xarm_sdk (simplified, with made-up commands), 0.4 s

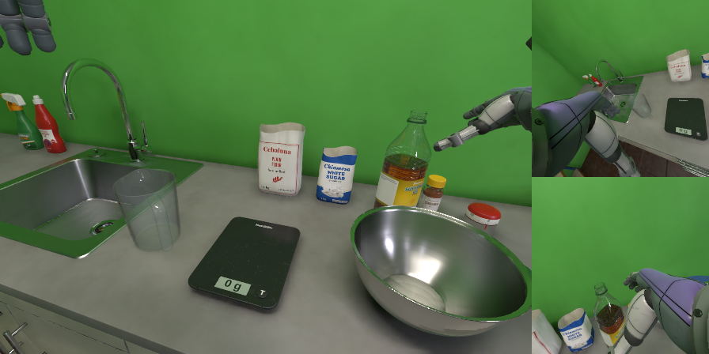R 416 -521 1175, 74 10 -66, 25 -96 14, 96, tips 15 -24 116, 21 118 117, 4 119 118, -13 118 114. L 420 17 1314, 0 0 -100, -100 0 0, 96, tips 15 12 123, 21 -106 124, 4 -106 125, -13 -107 122. Camera 179 -41 1308, 79 -40 -45, -45 -89 0
right.set_servo_cartesian([416.0, -520.9, 1174.9, 168.4, -47.4, 23.3])
right.set_gripper_position(850)
right.move_thumb(15.0, -23.9, 116.3)
right.move_index(21.0, 117.9, 116.9)
right.move_middle(3.9, 118.5, 117.9)
right.move_ring(-12.6, 118.3, 114.5)
left.set_servo_cartesian([419.9, 16.9, 1313.5, 180.0, 0.0, -90.0])
left.set_gripper_position(850)
left.move_thumb(15.0, 12.0, 123.1)
left.move_index(21.1, -105.7, 124.2)
left.move_middle(4.0, -106.2, 125.3)
left.move_ring(-12.5, -106.9, 121.5)

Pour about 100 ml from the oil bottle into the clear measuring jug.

right.set_servo_cartesian([422.5, -567.9, 1133.8, 175.1, -62.7, 13.6])
right.move_thumb(14.9, -23.9, 115.8)
right.move_index(21.0, 118.0, 116.8)
right.move_middle(3.9, 118.7, 117.8)
